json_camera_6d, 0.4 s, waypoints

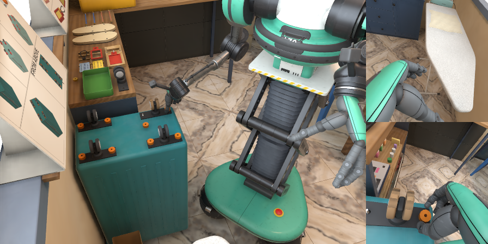R -71 -66 1301, -25 70 67, 5 -68 73, 18, tips 15 24 125, 15 70 126, 6 43 74, -10 40 66, -21 39 59. L 269 73 587, -66 68 32, -51 -71 48, 96, tips 15 12 123, 21 -106 124, 4 -106 125, -13 -107 122, -28 -104 102. Base. Camera 1568, -2 -73 -68
{"right": {"position": [-0.071, -0.066, 1.301], "rotation": [-0.967, -0.216, -0.138, 0.048, -0.679, 0.732], "gripper": 0.018, "thumb": [0.015, 0.024, 0.125], "index": [0.015, 0.070, 0.126], "middle": [0.006, 0.043, 0.074], "ring": [-0.010, 0.040, 0.066], "little": [-0.021, 0.039, 0.059]}, "left": {"position": [0.269, 0.073, 0.587], "rotation": [-0.552, -0.154, -0.819, -0.511, -0.714, 0.478], "gripper": 0.096, "thumb": [0.015, 0.012, 0.123], "index": [0.021, -0.106, 0.124], "middle": [0.004, -0.106, 0.125], "ring": [-0.013, -0.107, 0.122], "little": [-0.028, -0.104, 0.102]}, "base": [0.000, 0.000, 0.000]}

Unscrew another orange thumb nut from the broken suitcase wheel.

{"right": {"position": [-0.070, -0.065, 1.301], "rotation": [-0.849, -0.499, 0.174, 0.485, -0.607, 0.630], "gripper": 0.010, "thumb": [0.015, 0.030, 0.125], "index": [0.015, 0.065, 0.126], "middle": [0.006, 0.044, 0.074], "ring": [-0.010, 0.040, 0.065], "little": [-0.021, 0.039, 0.058]}, "left": {"position": [0.269, 0.073, 0.588], "rotation": [-0.552, -0.153, -0.819, -0.511, -0.714, 0.478], "gripper": 0.096, "thumb": [0.015, 0.012, 0.123], "index": [0.021, -0.106, 0.124], "middle": [0.004, -0.106, 0.125], "ring": [-0.013, -0.107, 0.122], "little": [-0.028, -0.104, 0.102]}, "base": [0.000, 0.000, 0.000]}
